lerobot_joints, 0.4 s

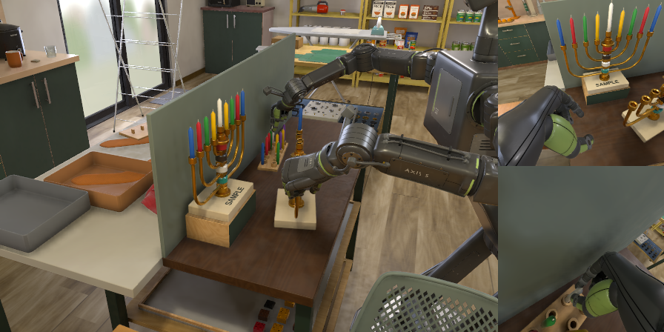R joints 86 55 -105 81 -130 73 -62, 574 -450 909, 19 5 -98, 26 -97 0, 0, tips 15 34 124, 17 56 125, 7 44 71, -10 40 63, -21 39 57. L joints 76 76 -70 94 110 -56 12, 504 327 1071, -9 -50 -86, -99 17 0, 20, tips 15 -23 124, 15 -71 126, 7 -43 74, -10 -40 66, -22 -39 60. Torso joints 455. Base. Camera 570 1166 1542, 6 -89 -45, -100 -6 0
{"right_j1.pos": 85.8, "right_j2.pos": 55.2, "right_j3.pos": -105.2, "right_j4.pos": 81.4, "right_j5.pos": -130.2, "right_j6.pos": 73.3, "right_j7.pos": -61.7, "right_grip.pos": 0, "right_thumb_x.pos": 15.4, "right_thumb_y.pos": 34.4, "right_thumb_z.pos": 124.1, "right_index_x.pos": 16.5, "right_index_y.pos": 55.9, "right_index_z.pos": 125.2, "right_middle_x.pos": 6.6, "right_middle_y.pos": 43.8, "right_middle_z.pos": 71.0, "right_ring_x.pos": -9.9, "right_ring_y.pos": 40.0, "right_ring_z.pos": 63.2, "right_little_x.pos": -20.9, "right_little_y.pos": 38.9, "right_little_z.pos": 57.1, "left_j1.pos": 76.4, "left_j2.pos": 75.8, "left_j3.pos": -69.7, "left_j4.pos": 94.0, "left_j5.pos": 109.8, "left_j6.pos": -56.2, "left_j7.pos": 12.4, "left_grip.pos": 20, "left_thumb_x.pos": 14.8, "left_thumb_y.pos": -22.6, "left_thumb_z.pos": 124.2, "left_index_x.pos": 15.0, "left_index_y.pos": -70.9, "left_index_z.pos": 125.7, "left_middle_x.pos": 6.7, "left_middle_y.pos": -43.5, "left_middle_z.pos": 73.8, "left_ring_x.pos": -9.7, "left_ring_y.pos": -40.2, "left_ring_z.pos": 65.7, "left_little_x.pos": -21.6, "left_little_y.pos": -38.9, "left_little_z.pos": 59.7, "t1.pos": 455.0, "forward.pos": 0.0, "left.pos": 0.0, "turn_left.pos": 0.0}

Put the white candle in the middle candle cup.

{"right_j1.pos": 88.8, "right_j2.pos": 56.4, "right_j3.pos": -104.1, "right_j4.pos": 83.7, "right_j5.pos": -128.8, "right_j6.pos": 76.6, "right_j7.pos": -63.8, "right_grip.pos": 0, "right_thumb_x.pos": 16.2, "right_thumb_y.pos": 44.4, "right_thumb_z.pos": 121.0, "right_index_x.pos": 17.9, "right_index_y.pos": 46.8, "right_index_z.pos": 122.1, "right_middle_x.pos": 6.6, "right_middle_y.pos": 43.9, "right_middle_z.pos": 66.5, "right_ring_x.pos": -9.9, "right_ring_y.pos": 40.0, "right_ring_z.pos": 58.7, "right_little_x.pos": -20.4, "right_little_y.pos": 39.8, "right_little_z.pos": 54.0, "left_j1.pos": 76.4, "left_j2.pos": 75.9, "left_j3.pos": -69.6, "left_j4.pos": 94.1, "left_j5.pos": 109.8, "left_j6.pos": -56.2, "left_j7.pos": 12.4, "left_grip.pos": 20, "left_thumb_x.pos": 15.0, "left_thumb_y.pos": -22.7, "left_thumb_z.pos": 124.3, "left_index_x.pos": 15.4, "left_index_y.pos": -71.3, "left_index_z.pos": 124.9, "left_middle_x.pos": 6.6, "left_middle_y.pos": -43.9, "left_middle_z.pos": 73.5, "left_ring_x.pos": -9.7, "left_ring_y.pos": -40.2, "left_ring_z.pos": 65.5, "left_little_x.pos": -21.4, "left_little_y.pos": -38.8, "left_little_z.pos": 59.6, "t1.pos": 455.0, "forward.pos": 0.0, "left.pos": 0.0, "turn_left.pos": 0.0}
